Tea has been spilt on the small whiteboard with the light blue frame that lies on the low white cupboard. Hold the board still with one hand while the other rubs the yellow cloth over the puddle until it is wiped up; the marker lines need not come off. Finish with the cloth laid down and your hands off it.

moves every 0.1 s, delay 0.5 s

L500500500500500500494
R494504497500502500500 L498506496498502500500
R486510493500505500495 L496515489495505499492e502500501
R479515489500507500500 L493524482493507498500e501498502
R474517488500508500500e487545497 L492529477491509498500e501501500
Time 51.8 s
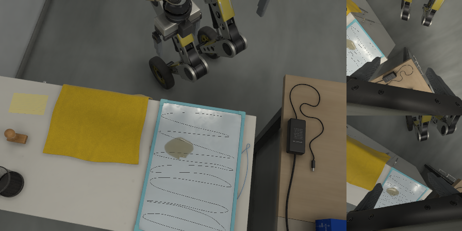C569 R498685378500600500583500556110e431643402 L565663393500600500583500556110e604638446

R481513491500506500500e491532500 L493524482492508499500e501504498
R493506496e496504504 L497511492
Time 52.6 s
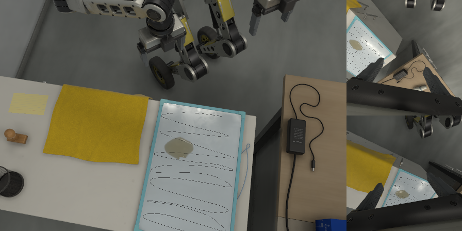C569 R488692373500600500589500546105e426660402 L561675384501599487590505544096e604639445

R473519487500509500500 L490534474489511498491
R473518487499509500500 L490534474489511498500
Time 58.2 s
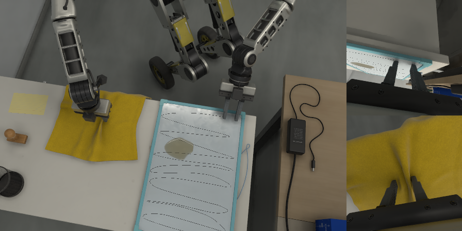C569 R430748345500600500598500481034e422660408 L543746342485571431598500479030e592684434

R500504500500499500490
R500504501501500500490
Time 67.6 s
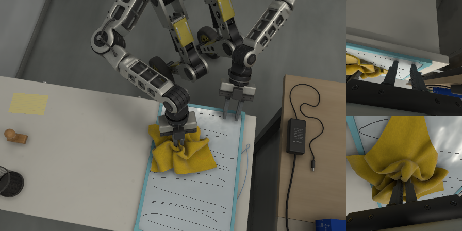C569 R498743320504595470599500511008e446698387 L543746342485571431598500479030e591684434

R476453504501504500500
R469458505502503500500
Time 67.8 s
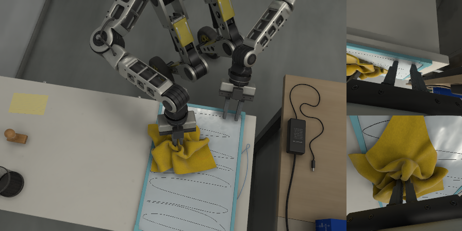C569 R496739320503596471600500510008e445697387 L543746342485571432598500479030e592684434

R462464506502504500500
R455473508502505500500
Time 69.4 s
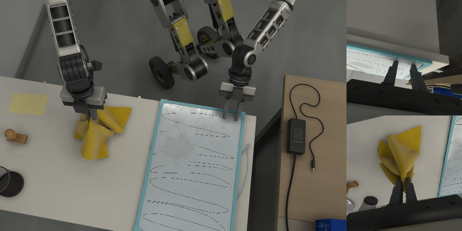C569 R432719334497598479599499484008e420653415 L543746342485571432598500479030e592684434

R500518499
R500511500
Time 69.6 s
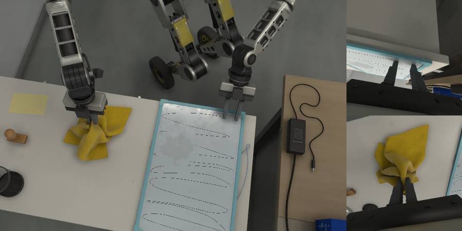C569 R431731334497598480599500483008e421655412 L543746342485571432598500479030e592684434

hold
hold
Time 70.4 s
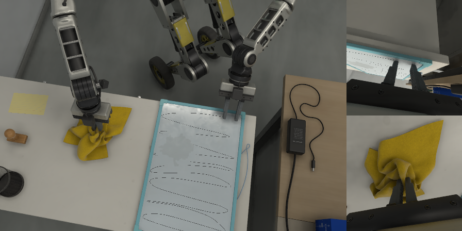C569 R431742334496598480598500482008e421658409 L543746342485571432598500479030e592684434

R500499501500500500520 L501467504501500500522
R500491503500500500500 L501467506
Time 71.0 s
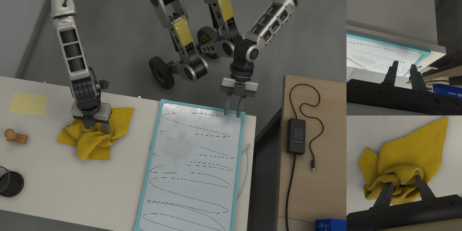C569 R431742334496598480598500482063e421659409 L543736343485572433598500479044e595677434

R501456509500500500503 L502481506
R501466507 L501490503
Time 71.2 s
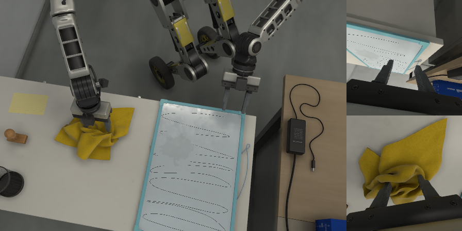C569 R431738335496598481598500482071e421657411 L543729345486572433598500479070e598672435

R501478504 L500497501
R500490502
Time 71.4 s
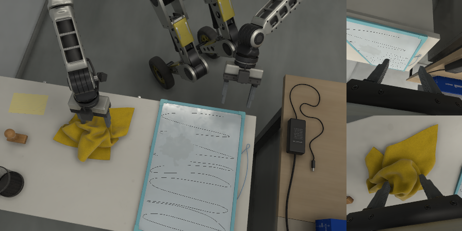C569 R432731336496598481598500482077e420655413 L544723347485572432598500479080e599670435

hold
hold
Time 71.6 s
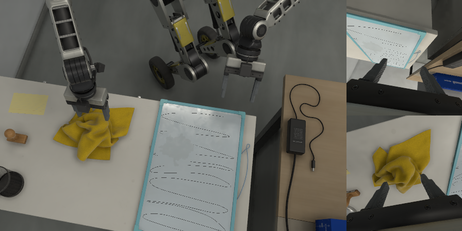C569 R432718339496598480598500482080e420650419 L544717349486572433598500479080e602665437

hold
hold
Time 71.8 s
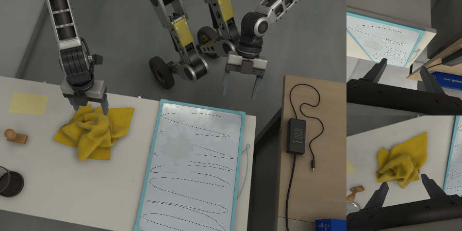C569 R432714340496598480598500482080e420649420 L544716349486572433598500479080e603664437

hold
hold
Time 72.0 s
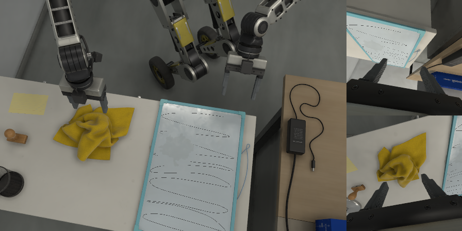C569 R432712340496598480598500482080e420648421 L544716349486572433598500479080e603664437

hold
hold
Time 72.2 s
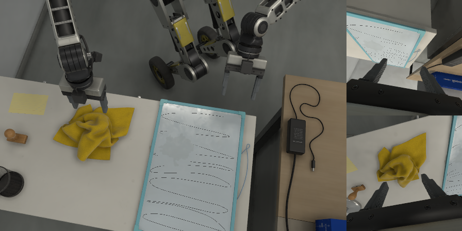C569 R432712340496598480598500482080e419648421 L544716349486572433598500479080e603664437

hold
hold
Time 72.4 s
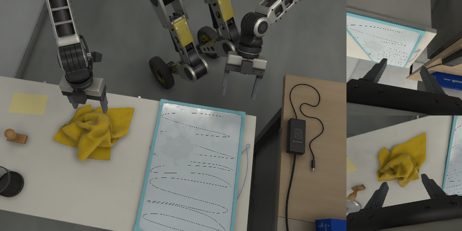C569 R432712340496598480598500482080e420648421 L544716349486572433598500479080e603664437

hold
hold
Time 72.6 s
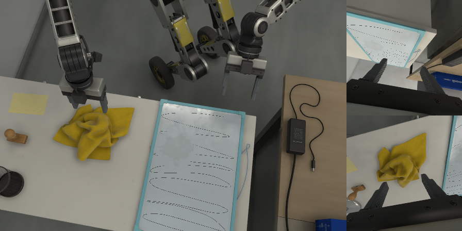C569 R432712340496598480598500482080e420648421 L544716349486572433598500479080e603664437

hold
hold
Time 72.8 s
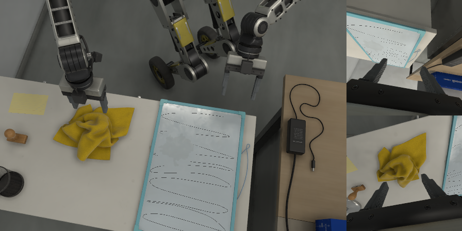C569 R432712340496598480598500482080e420648421 L544716349486572433598500479080e603664437

hold
hold
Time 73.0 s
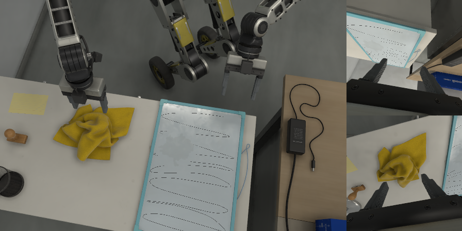C569 R432712340496598480598500482080e420648421 L544716349486572433598500479080e603665437

hold
hold
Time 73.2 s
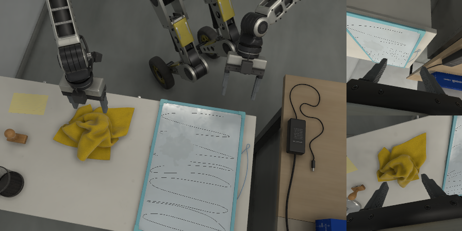C569 R432713340496598480598500482080e420648421 L544716349486572433598500479080e603665437

hold
hold
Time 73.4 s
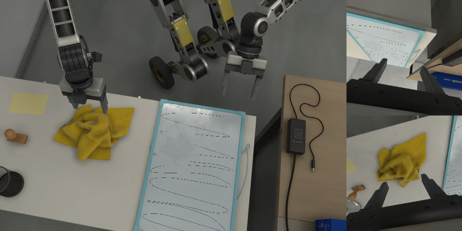C569 R432713340496598480598500482080e420648421 L544716349486572433598500479080e603665437

done
